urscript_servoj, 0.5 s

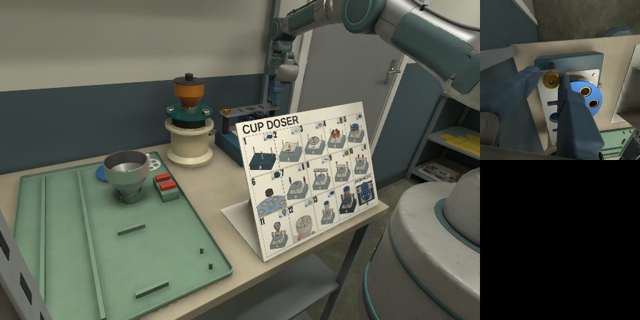R joints 10 65 43 1 77 -79, 753 -118 160, -10 4 -99, -93 36 10, 36. Torso joints 255. Base. Camera -3 557 483, 70 -50 -50, -54 -84 8
servoj([0.1693, 1.1423, 0.7567, 0.0244, 1.3404, -1.3792])
rq_move(154)
set_torso([0.255])
set_base([0.000, 0.000, 0.0000])

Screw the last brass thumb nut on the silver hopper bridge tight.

servoj([0.1536, 1.1423, 0.7605, -0.0767, 1.3123, -2.3685])
